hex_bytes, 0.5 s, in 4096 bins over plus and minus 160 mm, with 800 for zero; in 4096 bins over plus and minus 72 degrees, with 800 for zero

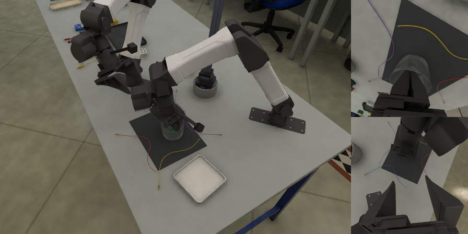R -145 543 624, 42 83 -37, -43 -17 -88, 75. L -2 676 536, 6 98 21, -73 19 -66, 0. Camera 697, -1 75 66, 100 1 0

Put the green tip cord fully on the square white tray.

8008008008008008000008107F6804804808802E8F
